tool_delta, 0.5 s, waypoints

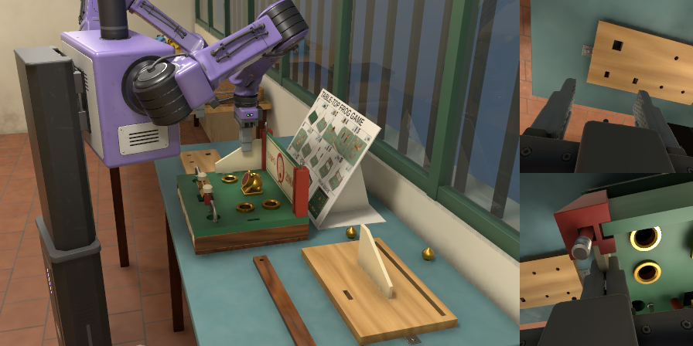R -38 509 1424, 0 100 0, 26 0 -97, 7. L -205 482 1699, 0 100 0, 32 0 -95, 69. Base. Camera 653, 0 38 92, 100 0 0

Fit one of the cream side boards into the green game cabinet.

R500499501500500500519 L500500500500500501500 B500500500
